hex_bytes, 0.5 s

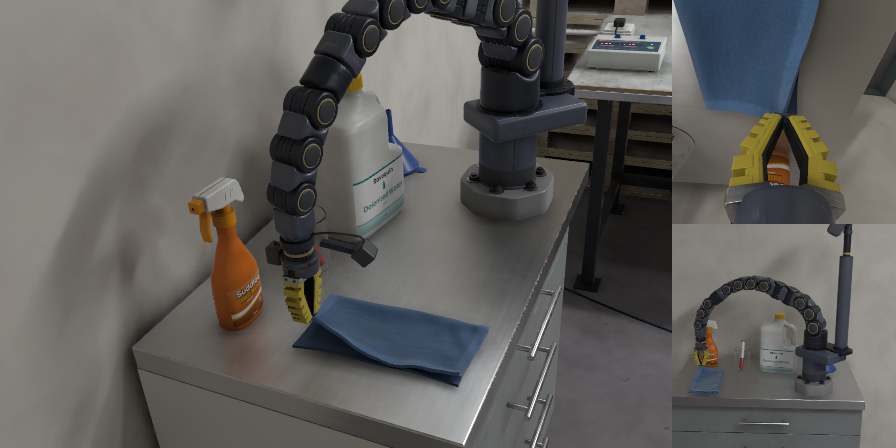R -91 578 803, 0 100 0, -44 0 -90, 0. Camera 638, -4 49 87, 100 9 0

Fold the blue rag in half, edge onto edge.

7A088794B800800800FFF
